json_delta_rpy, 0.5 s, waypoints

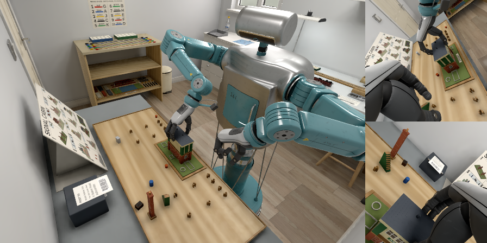R 486 6 138, 0 -1 -100, 100 1 0, 54, tips 15 9 124, 21 79 125, 4 79 126. L 482 264 232, 0 0 -100, -35 94 0, 12, tips 15 -27 125, 15 -66 126, 7 -43 74. Base. Camera 844 542 680, -46 -66 -59, -84 54 4

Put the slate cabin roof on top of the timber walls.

{"right": {"position": {"x": -0.2, "y": 0.0, "z": -2.8}, "rotation": {"roll": -0.1, "pitch": 0.0, "yaw": 0.1}, "grip": 0.64, "thumb": {"thumb_x": -0.1, "thumb_y": -4.1, "thumb_z": 0.0}, "index": {"index_x": 0.2, "index_y": 2.7, "index_z": 0.1}, "middle": {"middle_x": 0.2, "middle_y": 4.2, "middle_z": 0.1}}, "left": {"position": {"x": -0.4, "y": 0.0, "z": 0.0}, "rotation": {"roll": 0.0, "pitch": -0.1, "yaw": 0.1}, "thumb": {"thumb_x": 0.2, "thumb_y": 0.0, "thumb_z": 0.0}, "index": {"index_x": -0.1, "index_y": -0.3, "index_z": 0.0}, "middle": {"middle_x": -0.1, "middle_y": -0.1, "middle_z": -0.5}}}
